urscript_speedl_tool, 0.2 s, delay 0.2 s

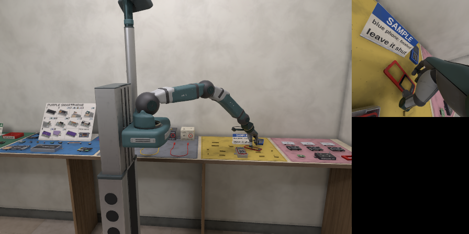R 515 537 1458, 18 97 -17, 68 0 74, 31, tips 16 15 109, 16 79 109, 6 44 74. Base. Camera 1405, 0 22 98, 100 1 0

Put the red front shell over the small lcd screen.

speedl(in_tool([0.006, 0.001, 0.026, 0.00, 0.02, 0.00]), a=5)
rq_move(172)
set_thumb([0.000, 0.000, 0.000])
set_index([0.000, 0.000, 0.000])
set_middle([0.000, 0.000, 0.000])
set_base([0.000, 0.000, 0.00])
